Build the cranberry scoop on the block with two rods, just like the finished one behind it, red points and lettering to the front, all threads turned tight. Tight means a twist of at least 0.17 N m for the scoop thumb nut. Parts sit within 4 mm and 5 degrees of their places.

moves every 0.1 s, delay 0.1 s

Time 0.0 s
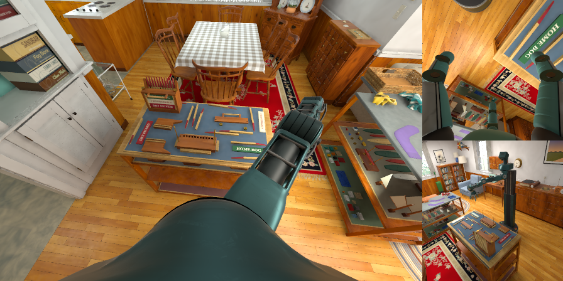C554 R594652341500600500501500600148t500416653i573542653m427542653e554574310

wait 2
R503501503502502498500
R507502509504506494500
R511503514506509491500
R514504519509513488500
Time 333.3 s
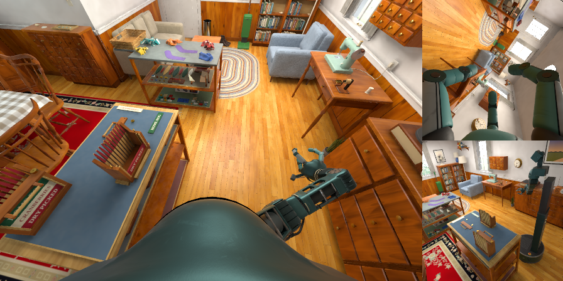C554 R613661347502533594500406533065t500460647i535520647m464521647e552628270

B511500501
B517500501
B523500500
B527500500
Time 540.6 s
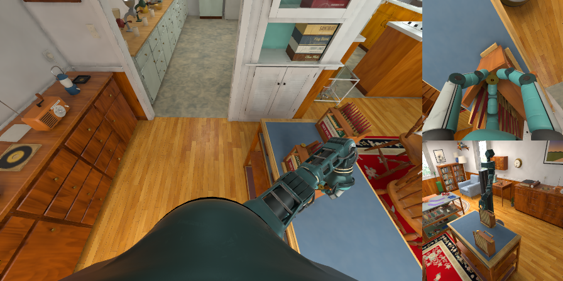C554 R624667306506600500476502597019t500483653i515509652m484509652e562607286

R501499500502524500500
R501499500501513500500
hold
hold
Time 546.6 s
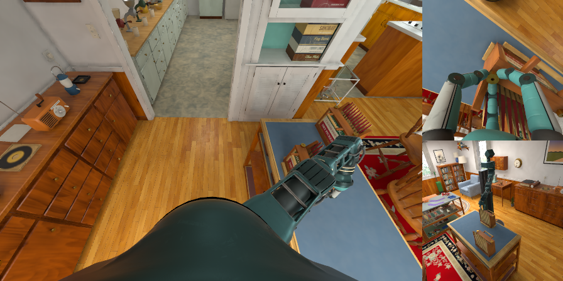C554 R624667306506600500498500600019t500482652i516509652m485509652e566598288

hold
R500500500500491500500t500505498i494496497m507496497
R500500500499481500500t500501500i499499500m501499500
R500499500498471500500t500499500i501500500m499500500
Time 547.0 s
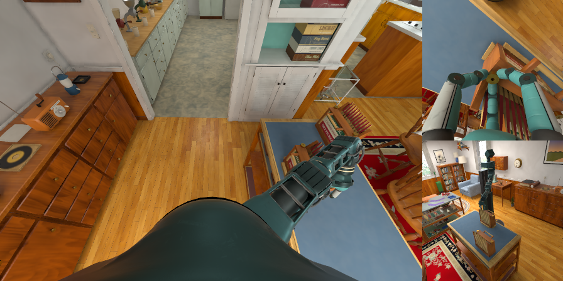C554 R624667307506600500485501599020t500482652i516509652m484509653e563603287

R500500500498462500500t500498500i501501500m499501500
R500501500497454499500t500498499i502501499m498501499
R499501499497449499500t500498500m497501500
R499500499497447500500t500498500i502501500
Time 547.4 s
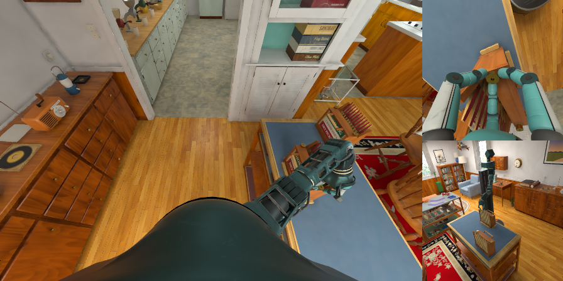C554 R624667307506600500428504569025t500479652i518510652m482510652e554620281

R500499499497447500500i501501500m498501500
R500499499497452499500
R500500499497458499500t500503500i499499501m503498500
R500500500498466500500t500505500i497498501m504497500
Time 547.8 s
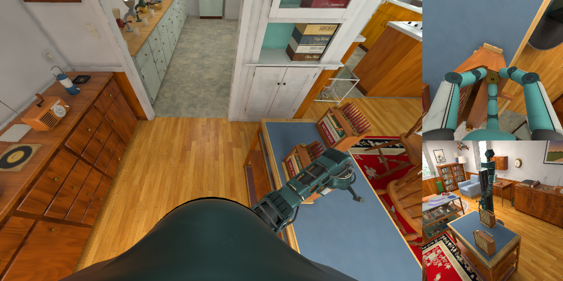C554 R624667307506600500400506504027t500478652i519511652m481511653e549629274

R500500500499477500500t500505500
R500500499500496500500t500502500i495497500m505497500
R500500499501514500500t500499500i497498500m501500500
R499501500501529501500t500504498i495497497m506497497
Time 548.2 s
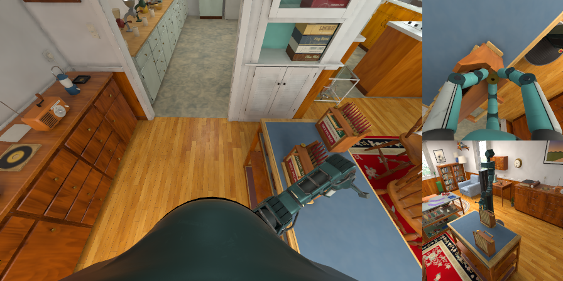C554 R624667306506600500400506494022t500481653i516509654m483510654e548629273

R500501500502539501500t500508496i492495495m510494494
R500500500503546500500t500510496i491495495m511493494
R500499500503551500500t500508497i492496496m509494495
R500499501503553500500i493496497m509494496
